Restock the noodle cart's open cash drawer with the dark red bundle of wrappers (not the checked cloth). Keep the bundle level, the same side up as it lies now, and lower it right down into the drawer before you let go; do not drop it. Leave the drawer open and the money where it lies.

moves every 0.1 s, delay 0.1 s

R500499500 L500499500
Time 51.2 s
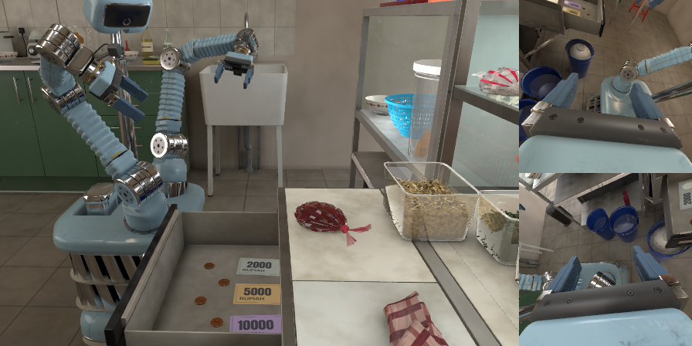C521 R426556509566568532515530406094e355555552 L475555606476555420403484518094e415543675

R502500498498498500500
R506501495495495501500
R512502491491491502500
R517503487487487503500
R523504483485485503500
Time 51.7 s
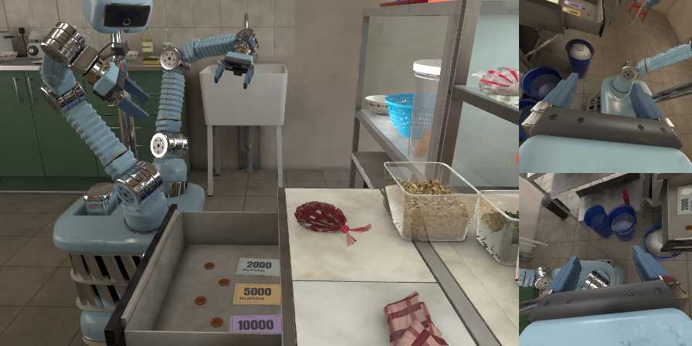C521 R429557506563571532522523405094e356554549 L475555606476555420403484518094e415543675

R528505479484485503500
R531506477485485503500
R532506476485485504500
R532507476485485504500
R531507476484485503500
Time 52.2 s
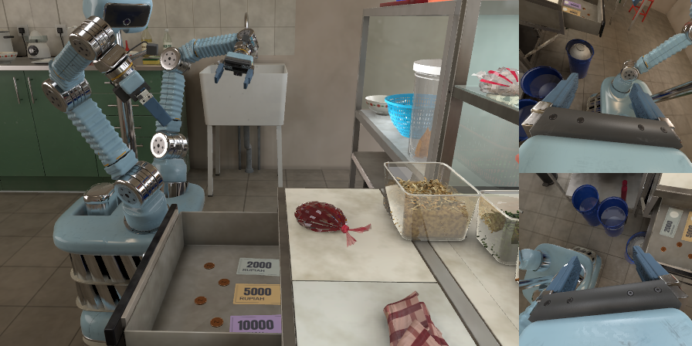C521 R443560496551582527545502410094e366549536 L475555606476555420403484518094e415543675

R531507476484485503500
R532506476485485503500
R532506476485485503500
R532506476485485503500
R531506476484485503500
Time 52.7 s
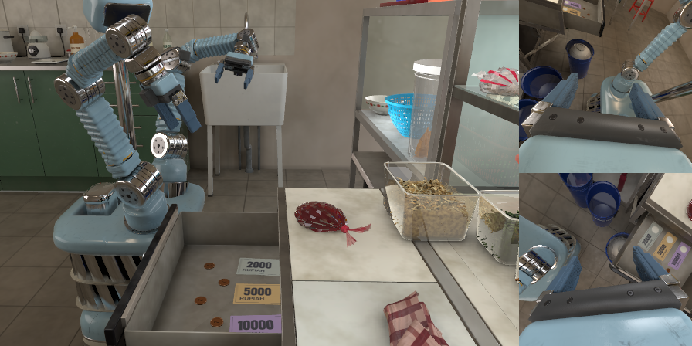C521 R459564485540590517566484426094e380545525 L475555606476555420403484518094e415543675

R532506476484485503500
R531506476485485503500
R532506475485485503500
R531506475485485503500
R531506475484485503500
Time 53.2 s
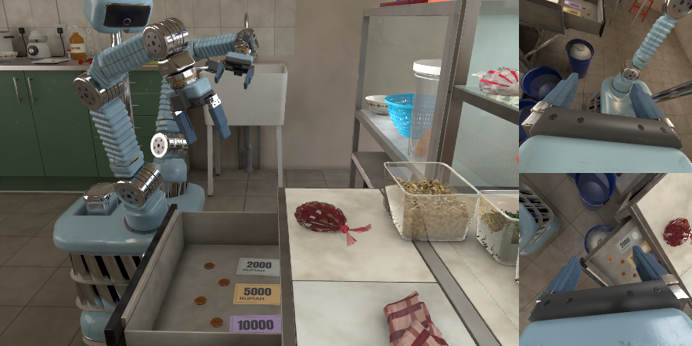C521 R474568473533595503583473451094e396544517 L475555606476555420403484518094e415543675

R532506475484485503500
R532507475484485503500
R532507475485485503500
R532507476485485503500
R533506476484485502500
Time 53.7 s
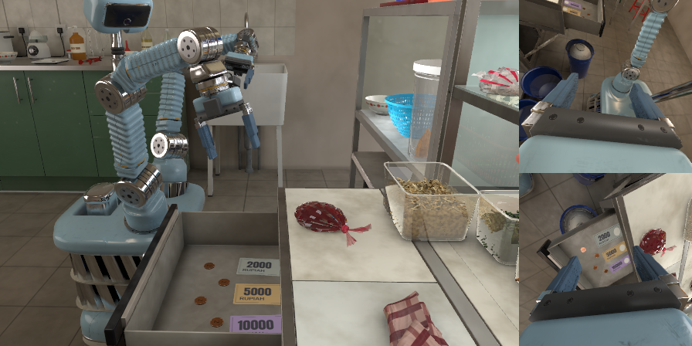C521 R490571461529595487593469481094e411545513 L475555606476555420403484518094e415543675

R533506476484485502500
R532506475484485503500
R532507475485485503500
R533507475484485503500
R533507476484485503500
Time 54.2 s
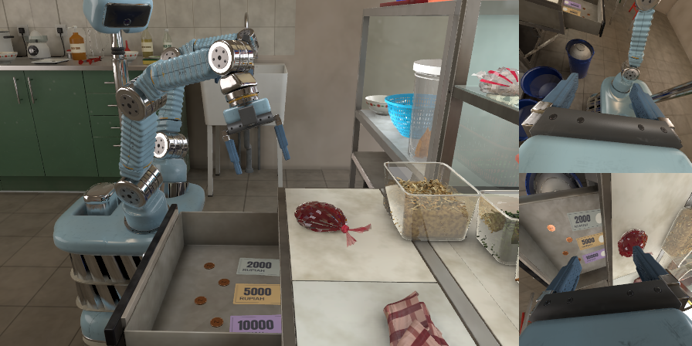C521 R506575449529591471596473512094e426549509 L475555606476555420403484518094e415543675

R532507476484485503500
R532508476485485503500
R532507476485485503500
R533507476484485503500
R530506478484485502500
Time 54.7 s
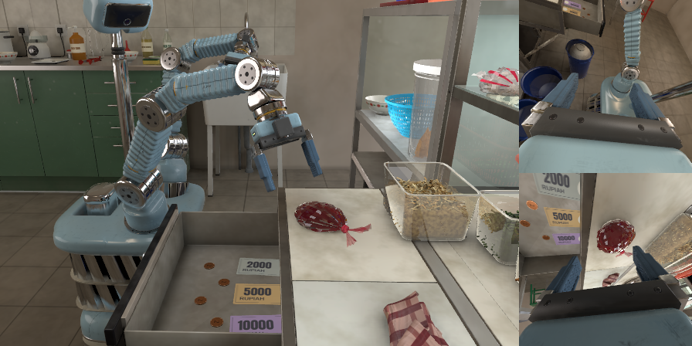C521 R522580438533584457590485541094e438556506 L475555606476555420403484518094e414543675

R525505482485485502500
R519503487487487502500
R513501491490490502500
R507500495494494501500
R503498498497497500500
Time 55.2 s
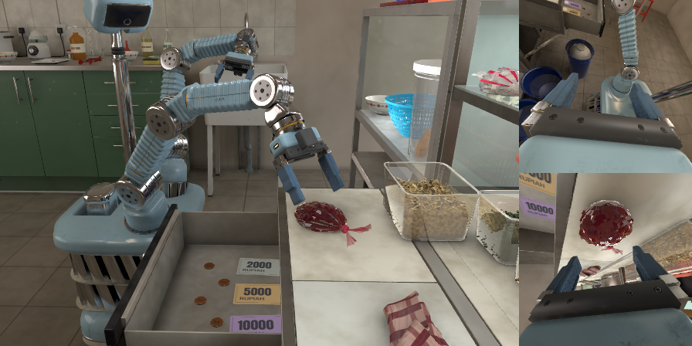C521 R532583430540575448580499561094e444560504 L475555606476555420403484518094e414543675

hold
R499498501
hold
hold
R503500497
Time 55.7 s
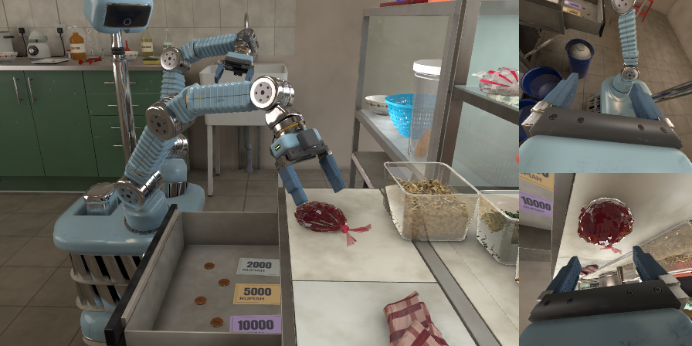C521 R533583430541575448579500562094e444560504 L475555606476555420403484518094e414543675

R508502493
R514507488
R516510486500501500500
R514515487
R511519490501501500500
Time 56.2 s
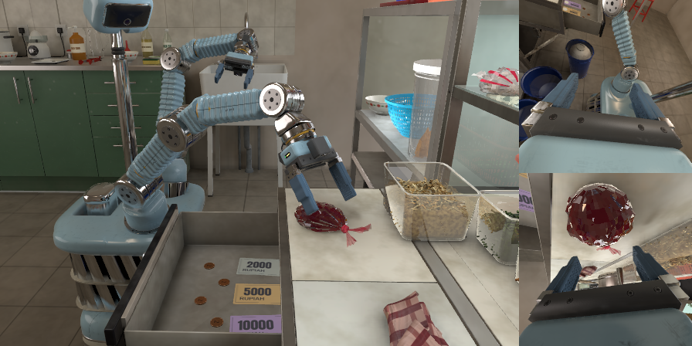C521 R538586425540575447579500561094e452567501 L475555606476555420403484518094e414543675

R506519495
R502517499
R499511501
R498506502
hold
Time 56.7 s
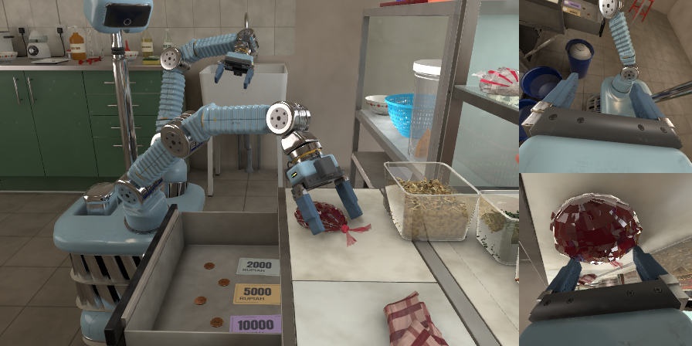C521 R540595423540575448579500561094e454571499 L475555606476555420403484518094e414543675

hold
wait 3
R499497501
R499496501
hold
hold
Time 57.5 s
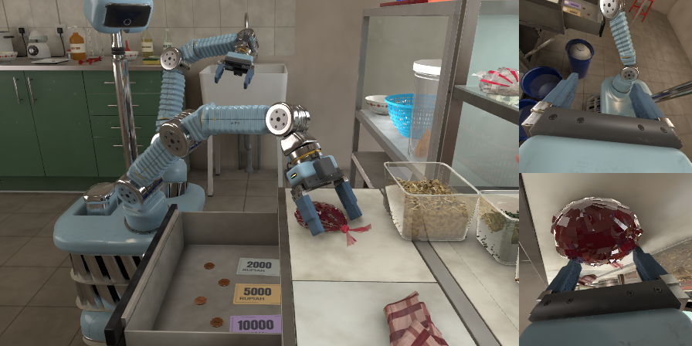C521 R540595424540575448579500561094e453570500 L475555606476555420403484518094e414543675

hold
R498498501500500500496
hold
R499498501500500500496
hold
R499498501500500500496
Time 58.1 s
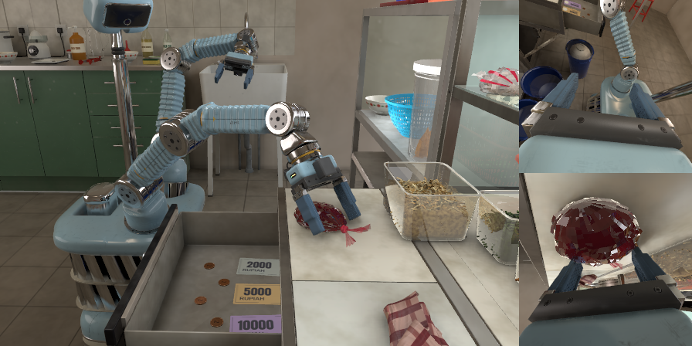C521 R540595424540575448579500561089e453570500 L475555606476555420403484518094e414543675

hold
hold
hold
R497492503
R495487505
R492481507
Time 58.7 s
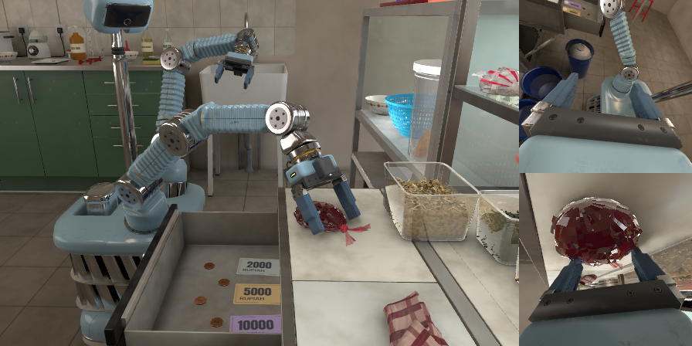C521 R540594424540576448579500561089e453570500 L475555606476555420403483518094e414543675

R491481508
R494486506
R497493504
hold
hold
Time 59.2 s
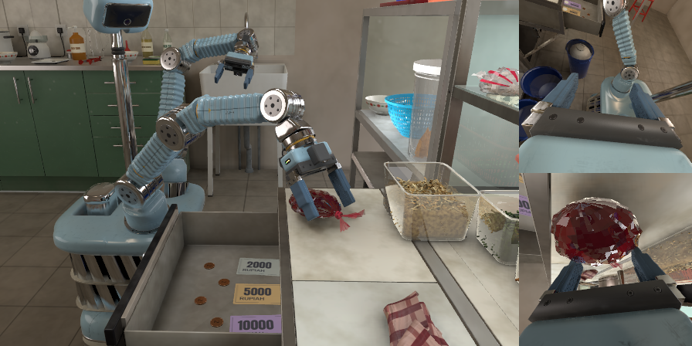C521 R537589426540576448579500561089e451567501 L475555606476555420403484518094e414543675

hold
R492494497500503500500
R484490492500507500500
R475488485499512500500
R468490481499515500500
R460494476500516500500
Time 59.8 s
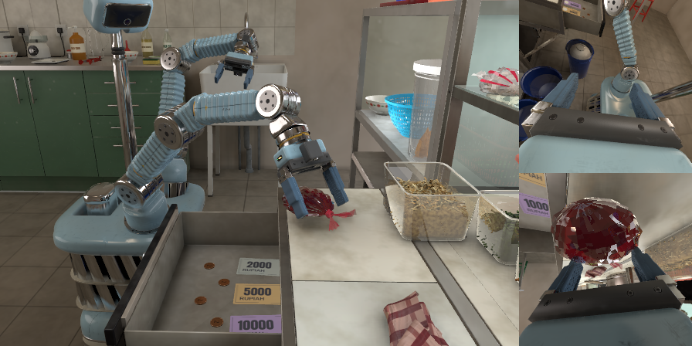C521 R531586422534575444585500552089e450566501 L475555606476555420403484518094e414543675

R454496473500516500500
R448497469500516500500
R446497468500516500500
R445497468500515500500
R445499468500514500500
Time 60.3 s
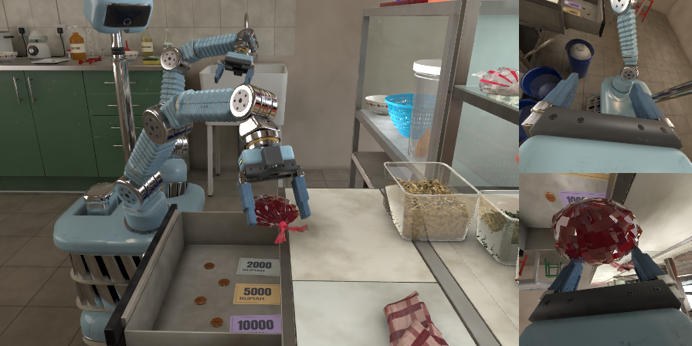C521 R509586408519575437596499529089e443562499 L475555606476555420403484518094e414543675

R446503468500512500500
R448510469500510500500
R455522473
R462534478
R474546485
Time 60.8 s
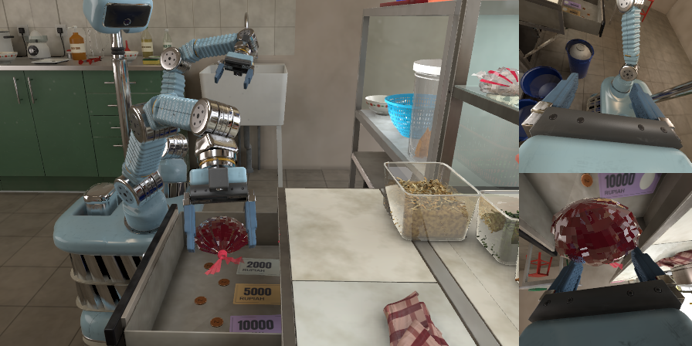C521 R485592393509575435599500513089e435561496 L475555606476555420403484518094e415543675

R484553492
R493555497
R497551500
R499545501
R499538502
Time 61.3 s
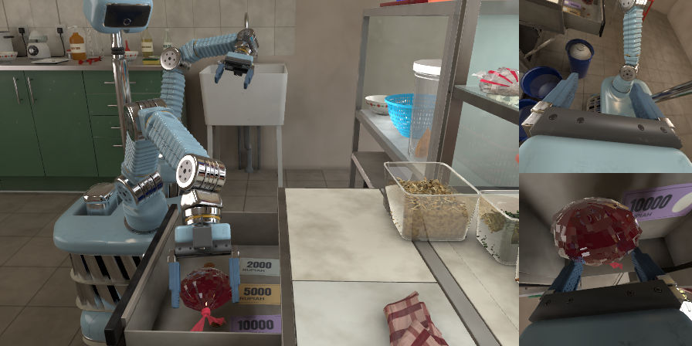C521 R480617389509575435599500513089e432560495 L475555606476555420403483518094e415543675

R499529501
R500522501
R500512501
R499506501
hold
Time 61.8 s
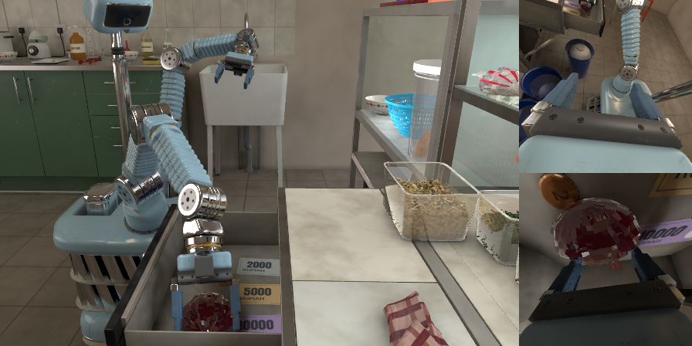C521 R480629390509575435599499513089e434562494 L475555606476555420403484518094e415543675

hold
hold
hold
R499498501500500500500
hold
hold
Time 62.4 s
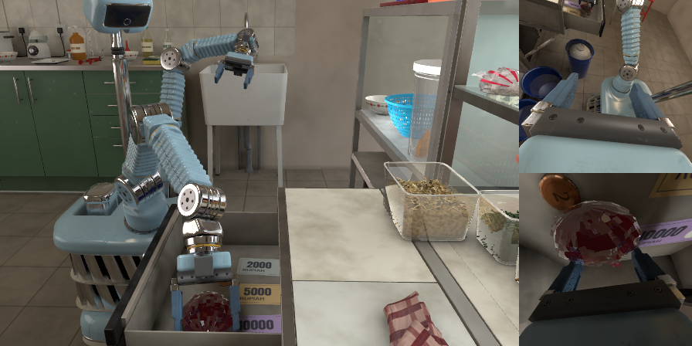C521 R480629390509575435599499513089e434562494 L475555606476555420403484518094e415543675

hold
hold
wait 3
R499498500500500500510
hold
hold
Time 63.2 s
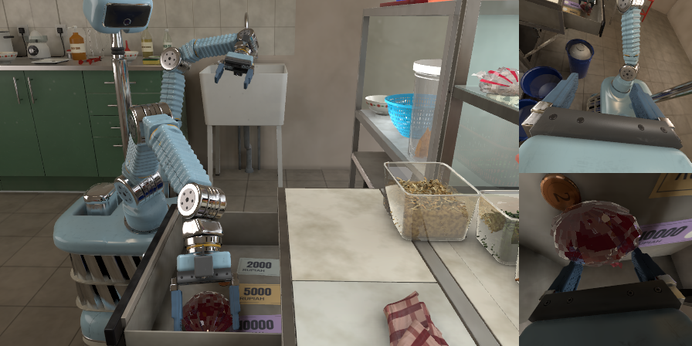C521 R480629390509575435599499513091e434562494 L475555606476555420403484518094e415543675

hold
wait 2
R500492501
R501486500
R501474501
R500465502
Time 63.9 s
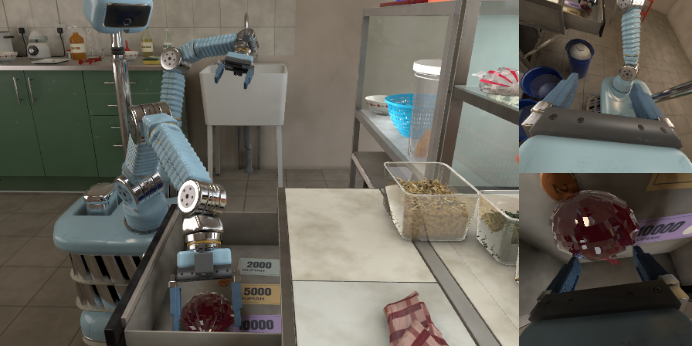C521 R480627389509575435599499513094e434562494 L475555606476555420403484518094e415543675

R498452508
R498445514
R498445517
R497452516
R498463512
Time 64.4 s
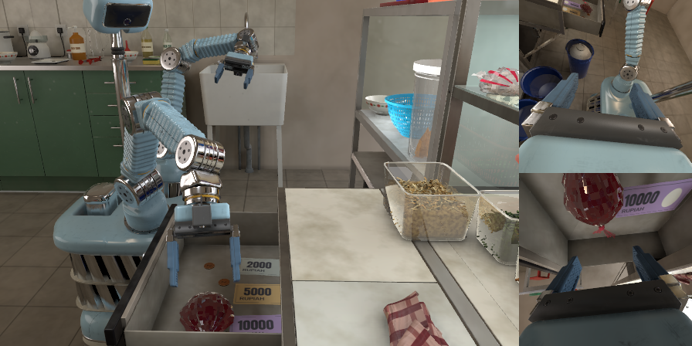C521 R480605394510575435599499513094e429557498 L475555606476555420403484518094e415543675

R498472509
R499485505
hold
R499498501
hold
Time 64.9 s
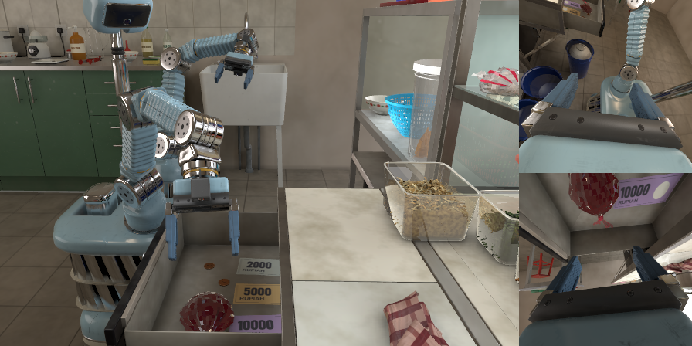C521 R479596397509575435599499513094e427555500 L475555606476555420403484518094e415543675

hold
hold
hold
hold
hold
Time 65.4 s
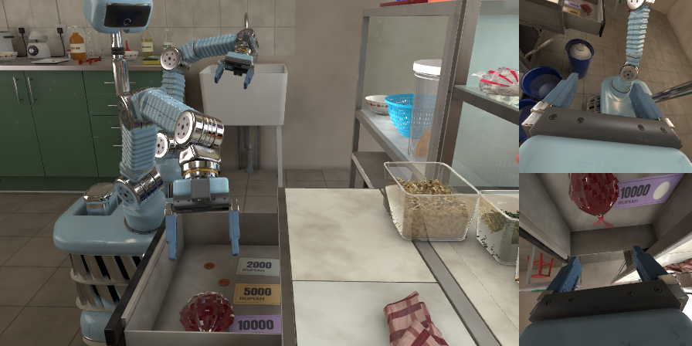C521 R479596397509575435599499513094e427555500 L475555606476555420403484518094e415543675

hold
hold
hold
hold
hold
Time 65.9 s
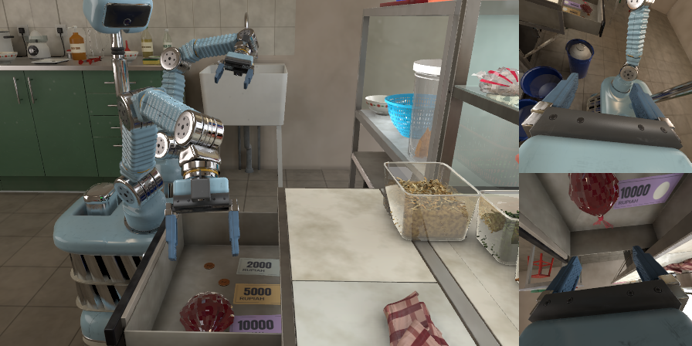C521 R479596397509575435599499513094e427555500 L475555606476555420403484518094e415543675

done
